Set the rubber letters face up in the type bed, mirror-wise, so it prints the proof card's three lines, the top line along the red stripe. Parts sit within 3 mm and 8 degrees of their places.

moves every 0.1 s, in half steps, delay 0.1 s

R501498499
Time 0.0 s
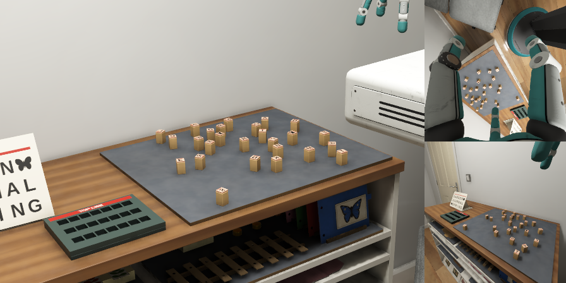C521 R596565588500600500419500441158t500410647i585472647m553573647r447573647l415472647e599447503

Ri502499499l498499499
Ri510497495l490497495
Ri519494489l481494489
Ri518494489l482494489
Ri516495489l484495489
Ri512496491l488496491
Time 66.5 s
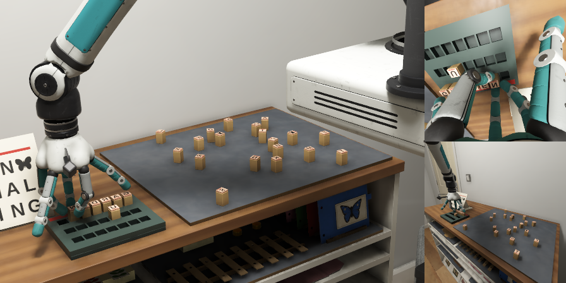C521 R427637527500600500420500561016t500485647i609465633m510513647r491514648l391464632e500503513

hold
Rt500502499i501499499m499500500r502497498
Rt500501500i501500499r501499500
Rt500499500i501500500m500501500r500501500
R501496499r499501500
Rt500499500m501501500
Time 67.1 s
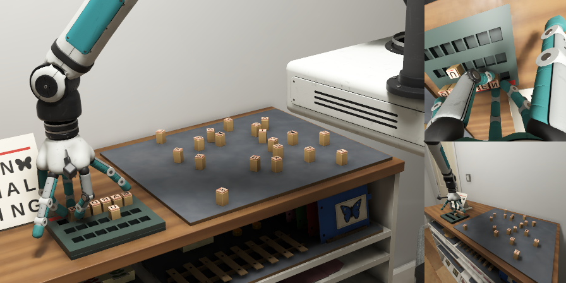C521 R427637527500600500420500561018t500483647i610465632m510514647r490515648l391464632e500503513

R503494500t500499500i499500501m501501500r499501500
R503492500t500497500m502503500r498502500
R503486500t500494500i502499499m504505500r496505499l499500499
R504476499t500493500i503499497m504506500r495506499l497499498
R506468503t500495499i503499497r497504499
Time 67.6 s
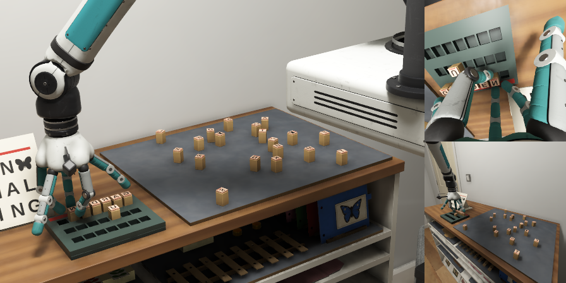C521 R427634527500600500420500561029t500478647i609465633m514518647r487518647l390464631e500501513

R517470522i503499497m501502500l498500498
R534480545500502500500l499500499
R552484572500510500500
R566484592500522500500
R571484603500536500500i504498496
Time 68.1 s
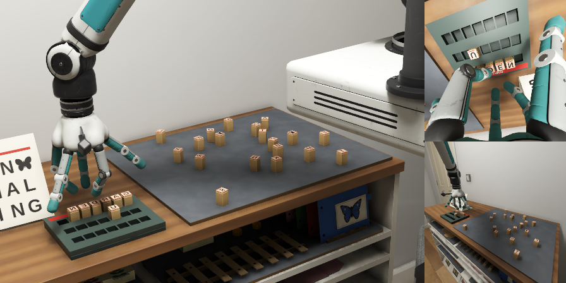C521 R436629542499600500425500567034t500476646i609465633m515520647r485520647l387463629e506493520

R573486606500546500500
R573486606501550499500
R572484608501550499500
R572486608500550500500
R572488608500552500500
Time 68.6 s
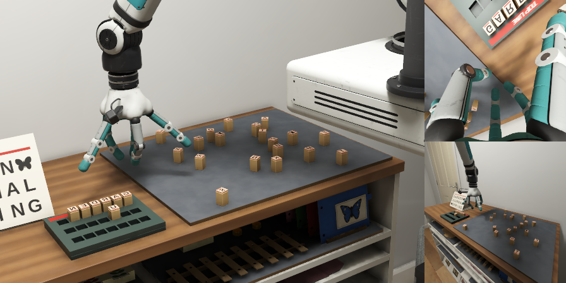C521 R453626568500600500457500590034t500476646i611464630m515520647r485520647l387463629e514489532

R573488609501552499500
R572490608501550499500
R573494606500550500500
R573496606500550500500
R575500608501546499500
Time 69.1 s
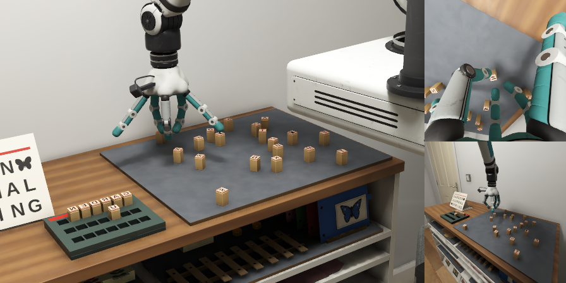C521 R473624600499600499509501600034t500476646i611463630m515520647r485520647l387463629e526489550

R575506605501540499500
R572512596501526499500
R566514583500512500500
R553516563501504501500
R539518545
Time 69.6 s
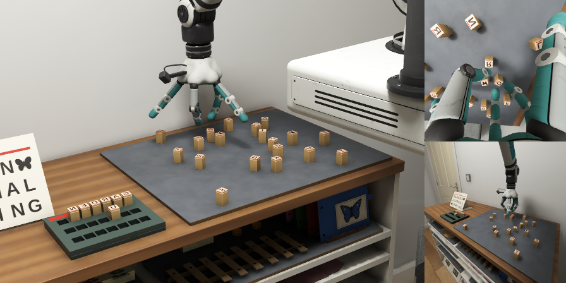C521 R490628625500600499529501596034t500476646i611463630m515520647r485520647l387463629e535497563

R522520524
R510520507501500499500
R501512499
hold
hold
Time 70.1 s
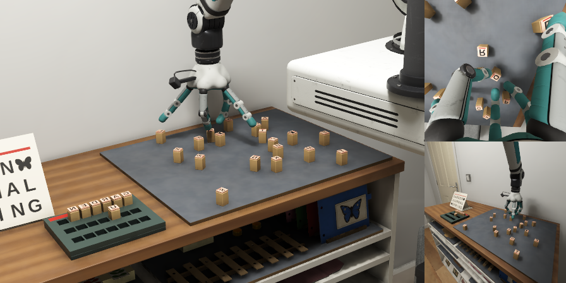C521 R493632628500600500530500596034t500476646i611463630m515520647r485520647l387463629e536500565

hold
R501510499500498500500t500503501m498497500r503496500
R501520499t500504501m497496500r503495500
R501524499t500505500m497496500r503495499
R500518500t500506500m497496500r504495500
R501510499t500506500m497496500r504495500
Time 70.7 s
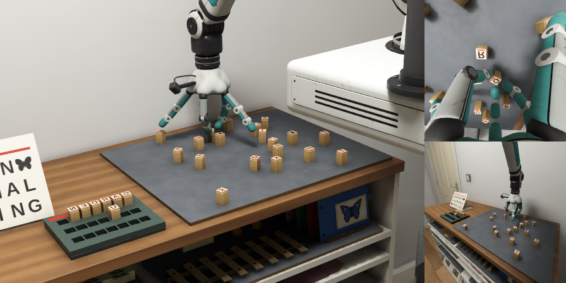C521 R493635628500600500529500596026t500479647i611463630m513517647r488517647l387463629e535503566

Rt500506500m497496500
R504498499t500506499m496495499r504495499
Rt500502499i501500499m499498499r501498499l501500501
Rl502501502
Ri500501500
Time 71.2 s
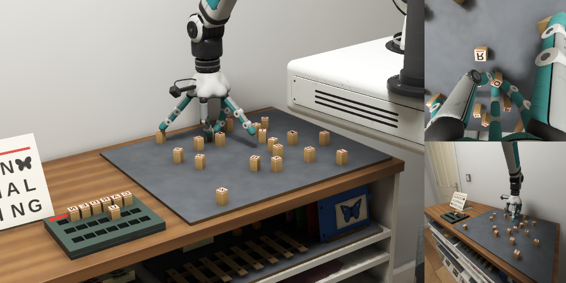C521 R493637628500600500529500596016t500484648i611464631m510514648r491512648l387463629e535504566

R501494499r501499499l502501502
R501476499
R501458499
R500452494
R494456484
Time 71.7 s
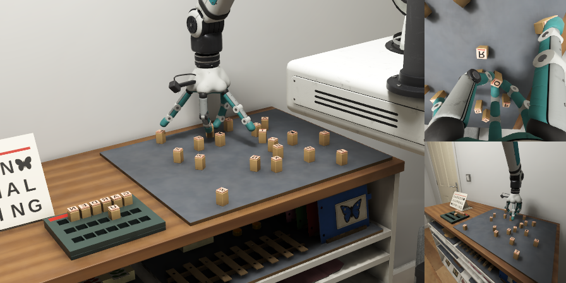C521 R493631627500600500529500596016t500484647i608465634m511514647r491512647l390464631e536499564

R481468455l501500501
R466478425500498500500
R452482398500490500500
R445480382500484500500
R443482376500482500500l499500499
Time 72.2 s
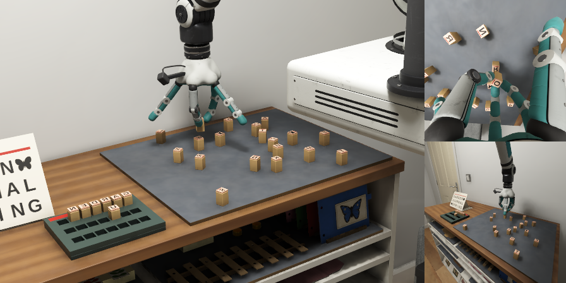C521 R484624609500600501524499597016t500484647i608466634m511514647r491512647l390464632e530488553

R443482376499480501500
R443484376497478500500
R443484376497478500500m498499499l501500501
R446488376499478501500
R447490375499478501500
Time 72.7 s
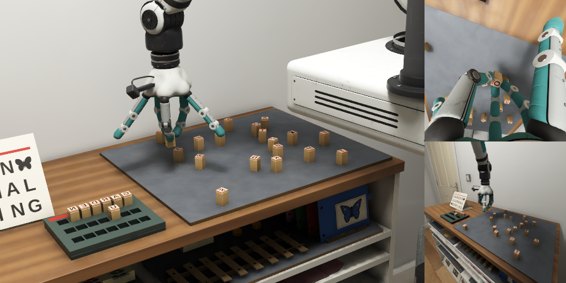C521 R468620576500600500505500600016t500484647i608466634m510514647r491512647l390464631e522480536

R450496372500480500500l499500499
R451500373500480500500
R458508378499484501500
R462516388499490501500
R471520410497494500500
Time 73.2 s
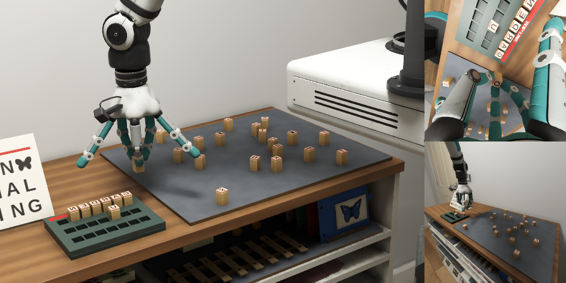C521 R457621545500600501489499599016t500484647i608466634m510514647r491512647l391465633e516478522

R480520434
R492520464499500501500
R499522487
R501514499
hold
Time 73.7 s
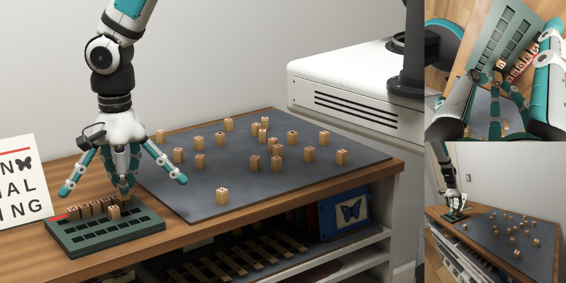C521 R452627530500600500486500599016t500484647i608466634m510514647r491512647l391465633e511482515

hold
hold
R504510499500502500500
R504522499500506500500
R503526497
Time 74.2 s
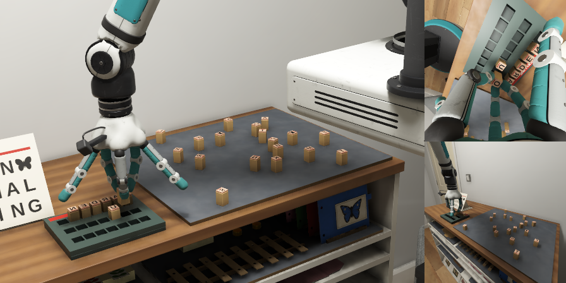C521 R452629530500600500487500599016t500484647i608466634m510514647r491512647l391465633e510483515

R501520499
R503518500
R503516500m500498499l498499498
R503514500
R503512500
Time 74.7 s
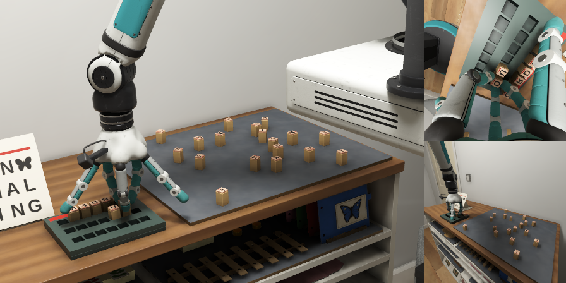C521 R452635530500600500489500599017t500484647i608466634m511514647r491512647l391465633e508488516

R503506500
hold
hold
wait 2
Rt500501500i501499499m499500500r501500500l499500499
Rt500499500i501500500m500501500r500501500l499500500
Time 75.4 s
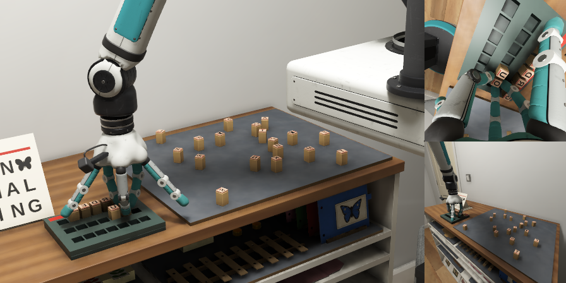C521 R452637530500600500489500599016t500484647i608466634m511514647r491512647l391465633e507489516

R501496499
Rt500499500m501501500r499501500l499500499
R503496500t500499500i499500501m501501500r499501500l500499500
R503492500t500497500i500499500m502502500r498502500
R503486500t500494500m504506500r496505500l499500499
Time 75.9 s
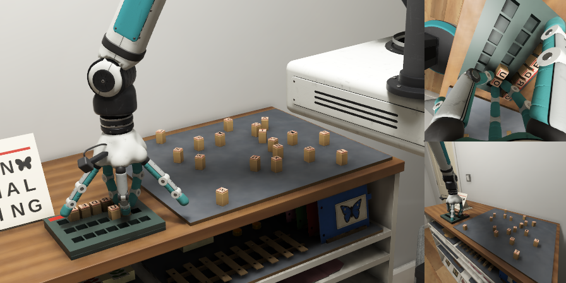C521 R452636530500600500489500599020t500482648i608465633m512515647r490514647l391464633e507489516

R503476500t500493499i503499498m504507500r495507500l498500498
R508468506i504499497m503505500l497499497
R520470531i504499496m501501500r498503500
R533478559i503499497
R549484588500504500500m499499500
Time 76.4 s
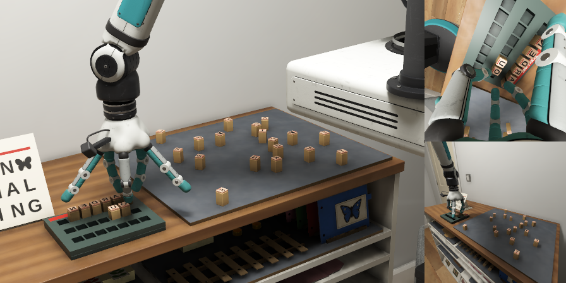C521 R455630537500600500489500599034t500475647i610465632m515520647r485520647l391464633e511484519

R558484610500510500500i504499496l496499496
R564484620500520500500
R566482622500528500500
R564482620501530499500
R563482621501530499500
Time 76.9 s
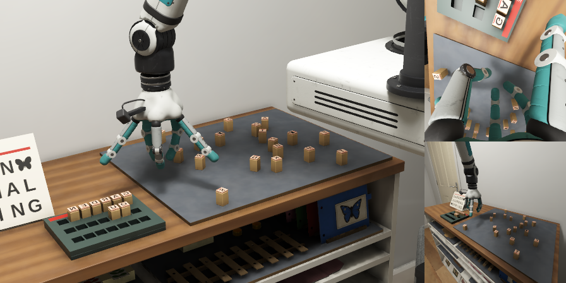C521 R469626565500600499505501600033t500475647i611465631m515520647r485520647l391464632e519481532

R563486622501532499500
R564488623503532500500
R566492622503530500500i502499498
R564498620500530500500
R565508612500524500500i503499497
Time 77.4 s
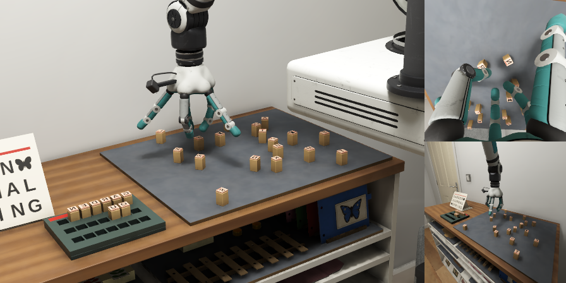C521 R487624601500600499536501593033t500475647i611464631m515520647r485520647l391464633e532484552

R561516602503514500500
R552520580503506500500
R539522557
R521524529
R508524509
